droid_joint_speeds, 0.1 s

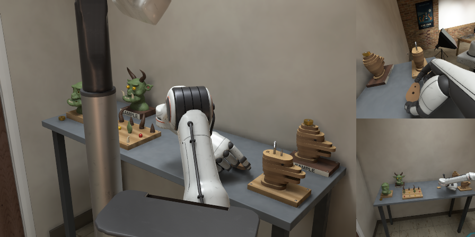R joints -27 41 77 -89 119 146, 677 56 899, 49 -52 -70, -70 -72 4, 45, tips 22 20 177, 21 110 178, 9 62 93, -14 57 83, -30 58 75. Torso joints 384. Base. Camera -558 -133 1513, 89 30 -35, 31 -95 -1

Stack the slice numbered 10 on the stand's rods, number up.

[-0.17, -0.03, 0.28, -0.76, 0.24, -0.65, 0.78, 0.000, 0.000, 0.000, 0.000, 0.000, 0.000, 0.000, 0.007, -0.012, 0.000, 0.000, 0.000, 0.000, 0.000, 0.000, 0.000, 0.000, 0.000, 0.00]
